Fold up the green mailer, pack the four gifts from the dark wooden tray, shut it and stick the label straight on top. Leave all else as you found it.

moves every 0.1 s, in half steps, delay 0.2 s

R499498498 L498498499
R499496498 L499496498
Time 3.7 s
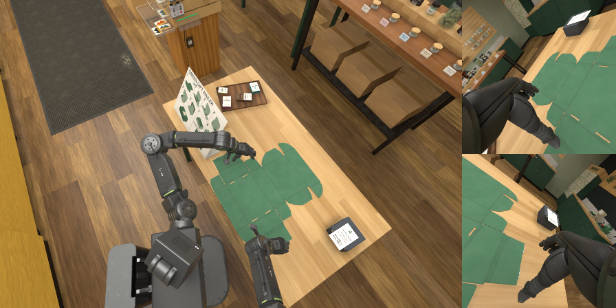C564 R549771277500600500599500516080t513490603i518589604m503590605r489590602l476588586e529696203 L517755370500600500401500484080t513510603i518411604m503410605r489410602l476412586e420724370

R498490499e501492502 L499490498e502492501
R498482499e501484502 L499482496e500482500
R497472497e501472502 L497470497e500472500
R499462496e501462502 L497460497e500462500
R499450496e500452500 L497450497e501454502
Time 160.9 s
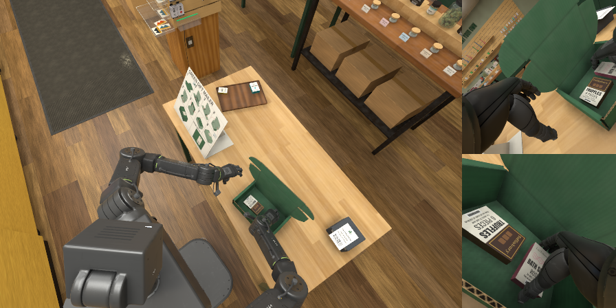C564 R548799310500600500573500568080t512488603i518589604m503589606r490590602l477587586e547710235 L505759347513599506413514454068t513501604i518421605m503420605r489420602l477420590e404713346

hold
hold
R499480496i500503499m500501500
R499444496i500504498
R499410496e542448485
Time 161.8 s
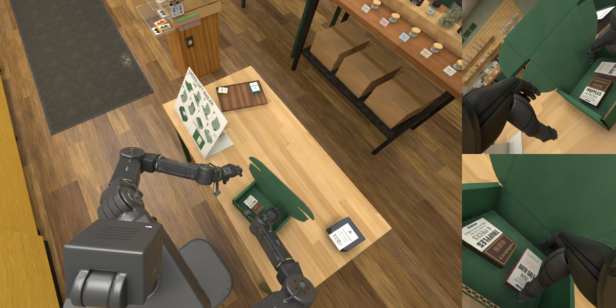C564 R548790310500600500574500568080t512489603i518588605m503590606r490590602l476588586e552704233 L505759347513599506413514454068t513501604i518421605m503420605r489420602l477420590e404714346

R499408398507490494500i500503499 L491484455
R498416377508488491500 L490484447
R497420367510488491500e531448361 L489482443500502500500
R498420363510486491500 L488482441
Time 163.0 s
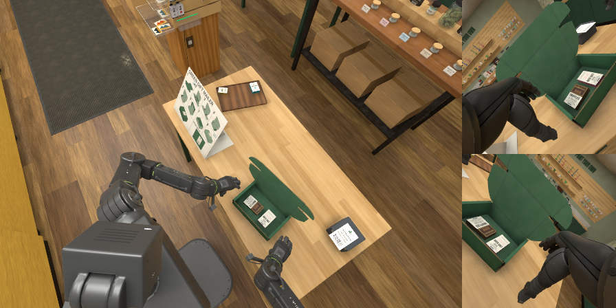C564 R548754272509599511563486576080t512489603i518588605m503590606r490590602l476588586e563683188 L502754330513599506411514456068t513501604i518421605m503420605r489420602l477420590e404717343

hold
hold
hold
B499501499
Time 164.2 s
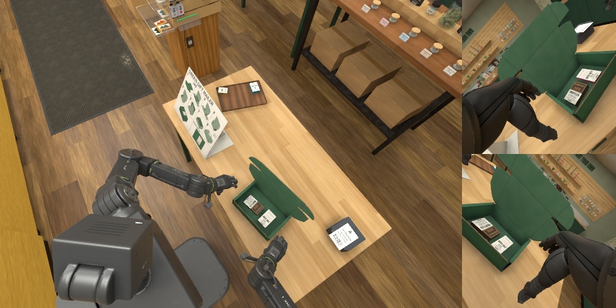C564 R543754272509599510565486575080t512489603i518588605m503590606r490590602l476588586e555683188 L498754332513599506410514458068t513501604i518421605m503420605r489420602l477420590e400717347

B486530484
B484533482
B482536480
B481538478
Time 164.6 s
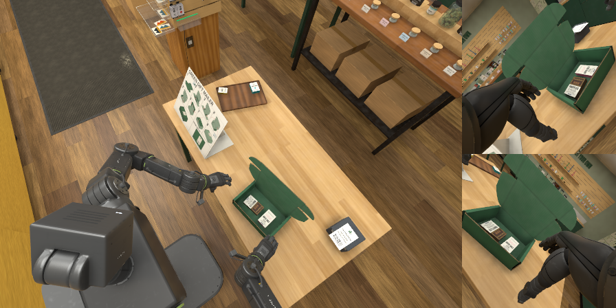C564 R533754273509599510568486572080t512489603i518588605m503590606r490590602l476588586e541683188 L490754335513599505408514462068t513501604i518421605m503420605r489420602l477420590e393717355

B480541477
B479544476
B478546474
B477549472
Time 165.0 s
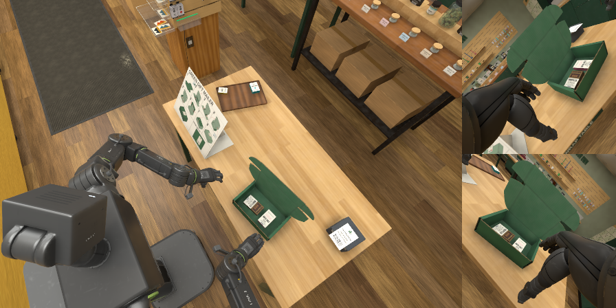C564 R518754275510599509573486567080t512489603i518588605m503590606r490590602l476588586e521683190 L480754340513599504406514468068t513501604i518421605m503420605r489420602l477420590e384717366

B476551471
B474553471
B473555470
B473558468
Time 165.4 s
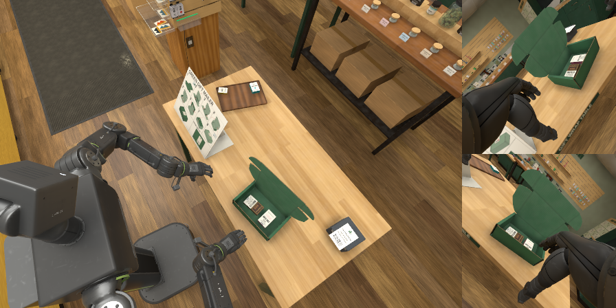C564 R501754279511599509578486561080t512489603i518588605m503590606r490590602l476588586e497683194 L468754347514599503404514476068t513501604i518421605m503420605r489420602l477420590e375717381

B472560467
B471561466
B471562465
R498498501 B470564464
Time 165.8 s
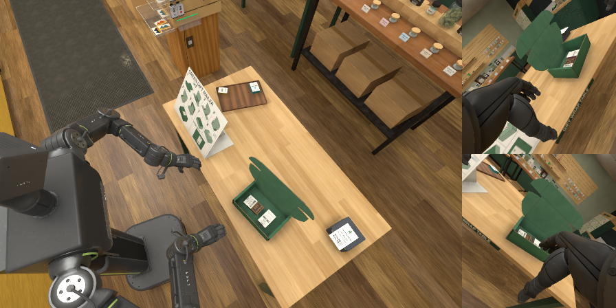C564 R480754286512599507583486553080t512489603i518588605m503590606r490590602l476588586e468683202 L454754357514599502402514485068t513501604i518421605m503420605r489420602l477420590e364717399

B469565464
B469566464
B469567463
B468568462
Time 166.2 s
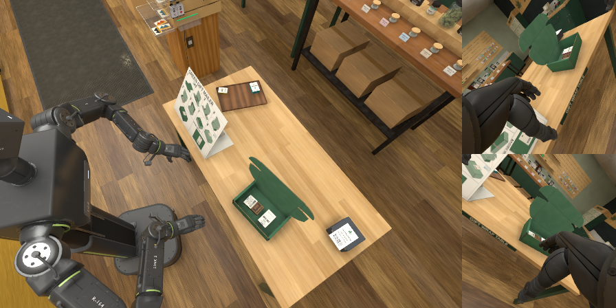C564 R458754296512599506589486544080t512489603i518588605m503590606r490590602l476588586e437683214 L440754369514599500401514496068t513501604i518421605m503420605r489420602l477420590e355717421

B468569461
B468570461
B468570462
B467570462
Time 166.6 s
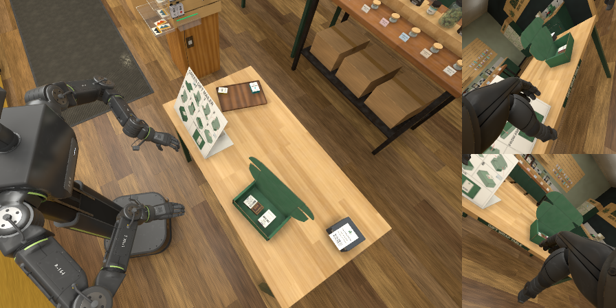C564 R436754309513599505593486534080t512489603i518588605m503590606r490590602l476588586e406683230 L426754383514599499401514507068t513501604i518421605m503420605r489420602l477420590e348717444

B467569461
B467569461
B468569462
B468569462
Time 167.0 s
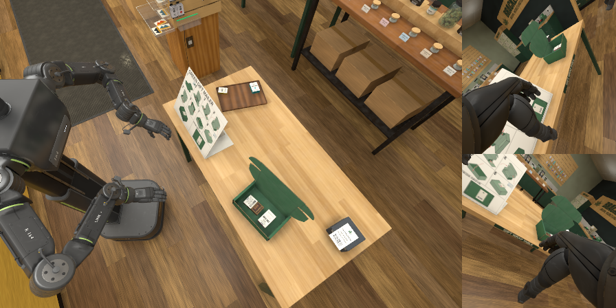C564 R415754325513599503596486523080t512489603i518588605m503590606r490590602l476588586e376683250 L414754400514599497403514519068t513501604i518421605m503420605r489420602l477420590e343717470

B468569462
B468568462
B469567463
B470565464
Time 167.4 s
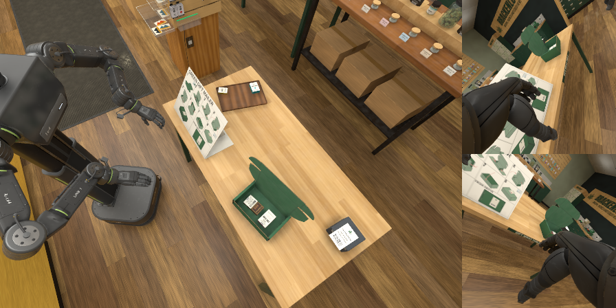C564 R396754343514599502598486511080t512489603i518588605m503590606r490590602l476588586e349683273 L404754418513599496406514530068t513501604i518421605m503420605r489420602l477420590e342717495

B470564464
B470563465
B471562466
B472560467
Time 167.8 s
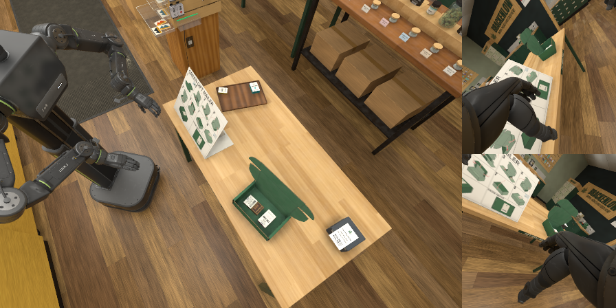C564 R381754362514599500599486500080t512489603i518588605m503590606r490590602l476588586e325683297 L396754436513599494409514540068t513501604i518421605m503420605r489420602l477420590e343717519

B473558468
B473556469
B474554470
B475552471
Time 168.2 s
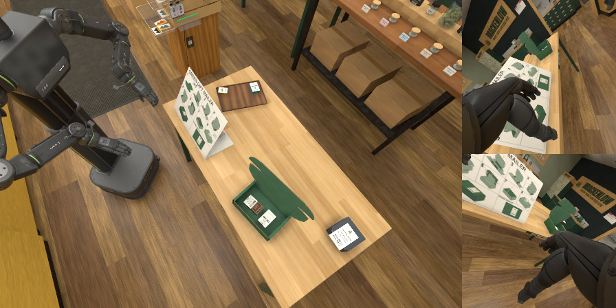C564 R368754382514599498599486490080t512489603i518588605m503590606r490590602l476588586e307683322 L391754453512599493414514549068t513501604i518421605m503420605r489420602l477420590e347717541

B476549472
B478547473
B479545475
B480542477
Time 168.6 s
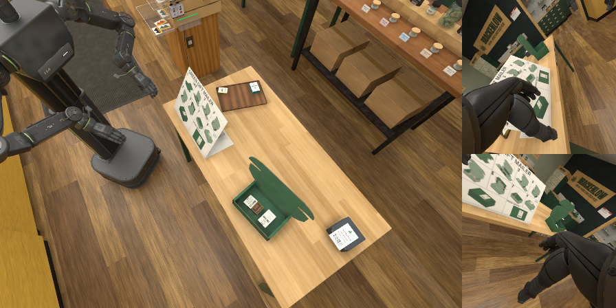C564 R359754399514599497597486482080t512489603i518588605m503590606r490590602l476588586e292683345 L388754468511599492419514556068t513501604i518421605m503420605r489420602l477420590e352717560

B481539478
B482536479
B483534481
B485531483
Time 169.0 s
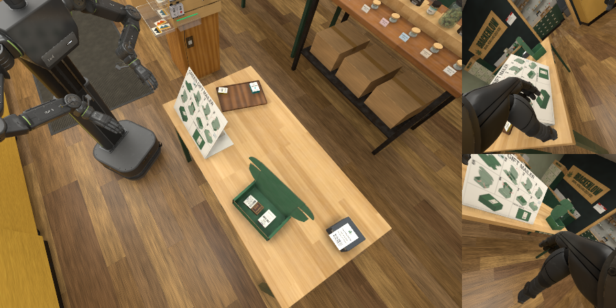C564 R353754414513599496596486475080t512489603i518588605m503590606r490590602l476588586e282683365 L387754481511599491423514562068t513501604i518421605m503420605r489420602l477420590e357717575

B486528485
B488525486
B489522488
B491518489
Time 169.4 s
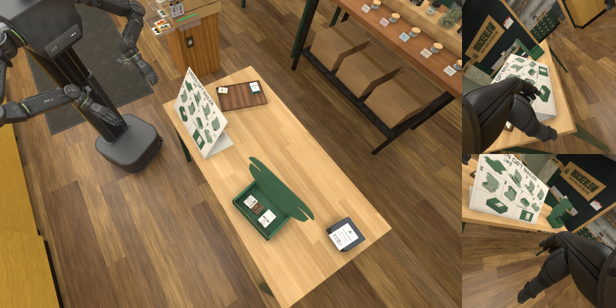C564 R348754425513599496594486470080t512489603i518588605m503590606r490590602l476588586e276683380 L386754490510599490426514566068t513501604i518421605m503420605r489420602l477420590e361717586

B492515491
B494512493
B496509495
B497505497
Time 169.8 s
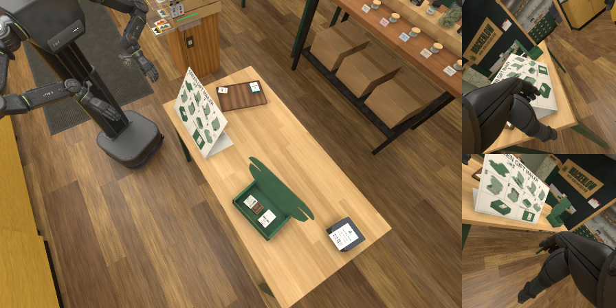C564 R346754432513599495593486467080t512489603i518588605m503590606r490590602l476588586e272683389 L386754496510599490429514568068t513501604i518421605m503420605r489420602l477420590e364717592

B499503499
B500503499
B500505497
B500510495
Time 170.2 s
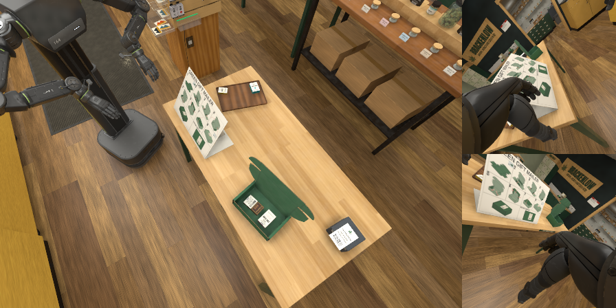C564 R346754434513599495593486466080t512489603i518588605m503590606r490590602l476588586e271683392 L386754498510599490429514569068t513501604i518421605m503420605r489420602l477420590e365717594

B500515492
B500519490
B499523487
B499528485
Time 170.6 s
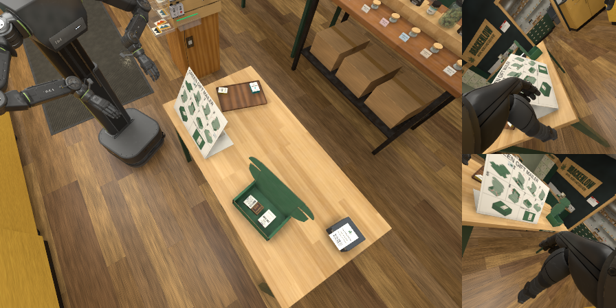C564 R346754436513599495592486464080t512489603i518588605m503590606r490590602l476588586e271683396 L387754498510599490430514570068t513501604i518421605m503420605r489420602l477420590e369717596

B500532483
B500536481
B500540479
B500544477
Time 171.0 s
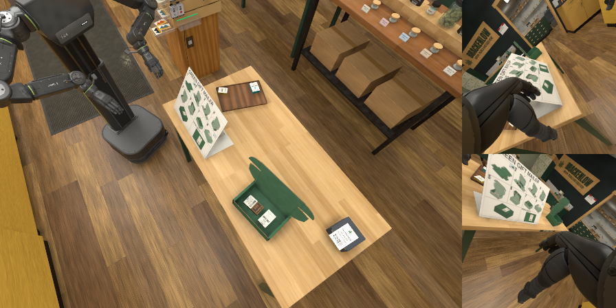C564 R348754443513599495591486460080t512489603i518588605m503590606r490590602l476588586e272683406 L392754504509599490433514573068t513501604i518421605m503420605r489420602l477420590e378717602

B501547475
B501550473
B500553472
B500556471
